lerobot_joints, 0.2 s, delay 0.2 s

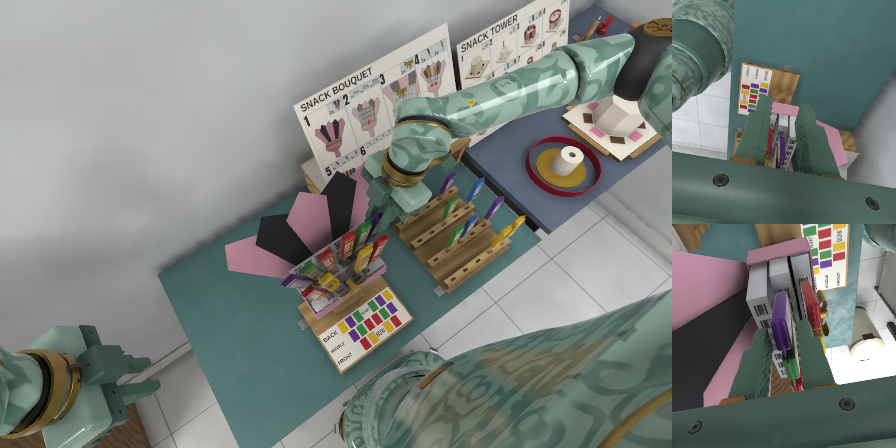R joints 79 40 -95 110 -119 76 138, 400 -97 319, 1 30 -95, -100 0 -1, 22. L joints 101 76 -97 122 130 -99 -15, 358 312 437, 1 -18 -98, 100 -1 1, 22. Torso joints 498. Base. Camera 190 105 905, 38 -21 -90, -58 -82 -5
{"right_j1.pos": 79.5, "right_j2.pos": 40.2, "right_j3.pos": -94.7, "right_j4.pos": 110.3, "right_j5.pos": -118.9, "right_j6.pos": 76.4, "right_j7.pos": 138.0, "right_grip.pos": 20, "left_j1.pos": 100.8, "left_j2.pos": 75.8, "left_j3.pos": -96.6, "left_j4.pos": 121.9, "left_j5.pos": 130.4, "left_j6.pos": -99.4, "left_j7.pos": -14.5, "left_grip.pos": 20, "t1.pos": 498.1, "forward.pos": 0.0, "left.pos": 0.0, "turn_left.pos": 0.0}

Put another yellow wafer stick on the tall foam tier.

{"right_j1.pos": 83.6, "right_j2.pos": 46.0, "right_j3.pos": -95.5, "right_j4.pos": 115.1, "right_j5.pos": -116.0, "right_j6.pos": 78.2, "right_j7.pos": 136.1, "right_grip.pos": 20, "left_j1.pos": 101.1, "left_j2.pos": 75.8, "left_j3.pos": -96.5, "left_j4.pos": 122.1, "left_j5.pos": 130.7, "left_j6.pos": -99.7, "left_j7.pos": -14.2, "left_grip.pos": 20, "t1.pos": 496.4, "forward.pos": 0.0, "left.pos": 0.1, "turn_left.pos": 0.0}
